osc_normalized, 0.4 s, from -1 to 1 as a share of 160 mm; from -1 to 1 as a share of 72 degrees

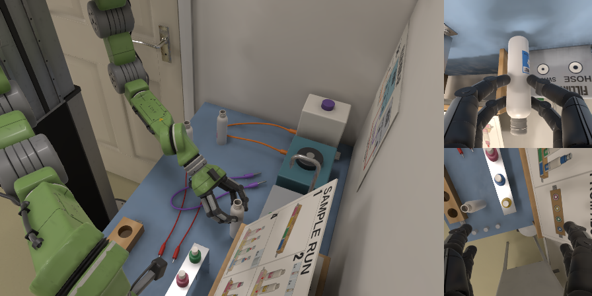R 539 -417 276, 5 3 -100, 97 -22 4, 126, tips 18 -74 147, 18 74 147, -18 74 147, -18 -74 147. L 553 -24 103, 80 -20 -56, 24 97 0, 22, tips 19 19 146, 18 -19 146, -18 -20 146, -18 22 146. Base. Camera 710 -512 867, -27 65 -71, 91 41 3

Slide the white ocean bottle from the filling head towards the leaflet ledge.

[0.000, 0.000, 0.000, 0.000, 0.000, 0.000, -1.00, 0.000, 0.000, 0.000, 0.000, 0.000, 0.000, 0.000, 0.000, 0.000, 0.000, 0.000, 0.000, -0.028, -0.262, -0.030, 0.001, -0.001, -0.002, 0.88, 0.000, 0.000, 0.000, 0.000, 0.000, 0.000, 0.000, 0.000, 0.000, 0.000, 0.000, 0.000, 0.000, 0.000, 0.000]
